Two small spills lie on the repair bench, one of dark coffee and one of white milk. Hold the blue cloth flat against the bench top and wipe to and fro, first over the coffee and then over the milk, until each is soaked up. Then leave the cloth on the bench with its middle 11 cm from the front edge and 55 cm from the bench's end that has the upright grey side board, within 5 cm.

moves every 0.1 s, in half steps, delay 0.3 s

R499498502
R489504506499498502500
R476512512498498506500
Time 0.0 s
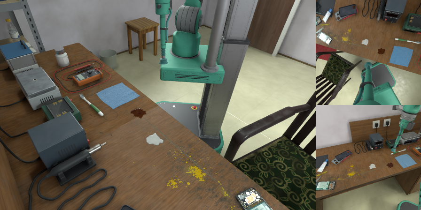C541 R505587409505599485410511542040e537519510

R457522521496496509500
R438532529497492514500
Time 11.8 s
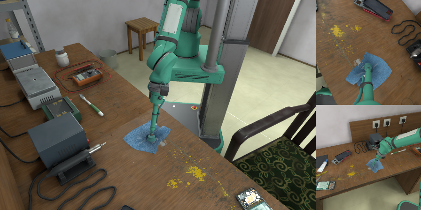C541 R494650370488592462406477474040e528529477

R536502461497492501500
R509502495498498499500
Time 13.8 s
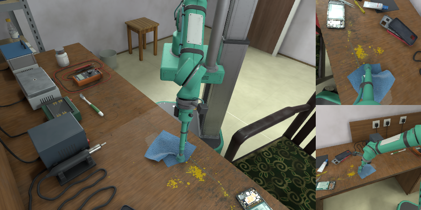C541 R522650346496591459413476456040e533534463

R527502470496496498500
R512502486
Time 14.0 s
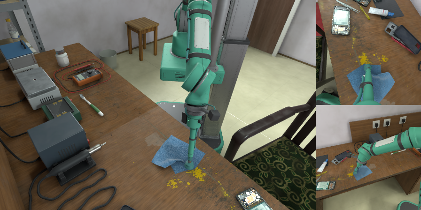C541 R528650339497591458415475453040e535536458

R503502497498498499500
hold
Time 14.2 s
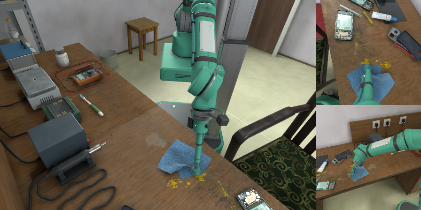C541 R532650335498591458416476451040e537538454

hold
R502480501
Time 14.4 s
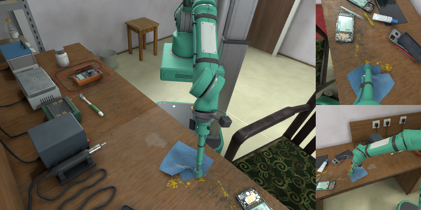C541 R533650334498590457416475451040e537539453

R501456503
R501434509
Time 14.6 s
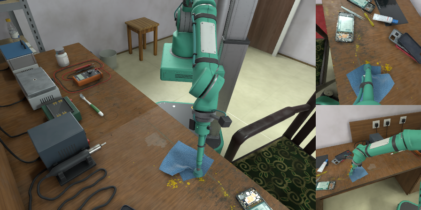C541 R533650334499590457417475450040e537539453

R499420517
R499408528502500501500
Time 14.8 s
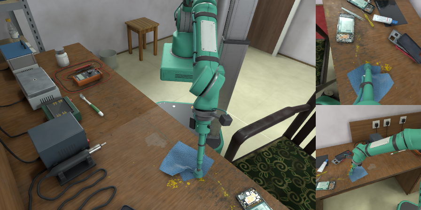C541 R533648334499590457417475450040e537538454

R499406539
R501408544
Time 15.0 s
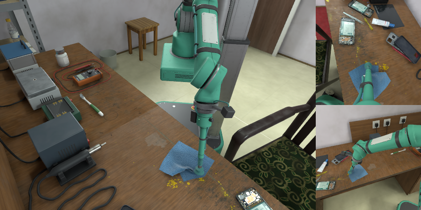C541 R533641335499590457417475451040e537535456

R501416546504500500500
R502436538
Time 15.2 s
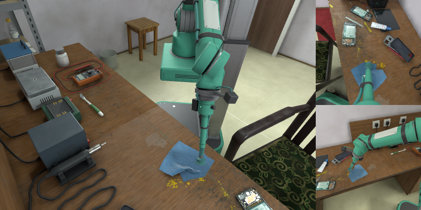C541 R533631338499590457417475451040e538530460

R502458527
R500478515
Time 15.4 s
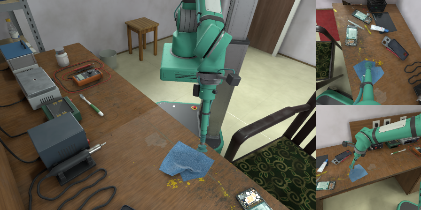C541 R533623342499590457417475451040e538524466

hold
hold
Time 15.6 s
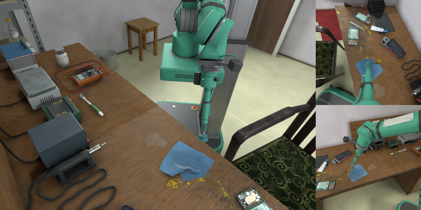C541 R534615346499591458417476450040e538520471

hold
hold
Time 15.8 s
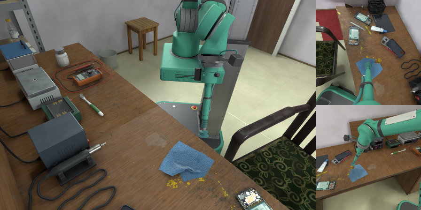C541 R534613348499591458417476450040e538518472

hold
hold
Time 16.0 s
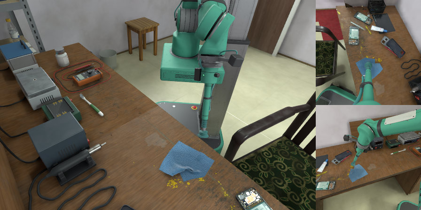C541 R534613347499591459417476450040e538518472

hold
hold
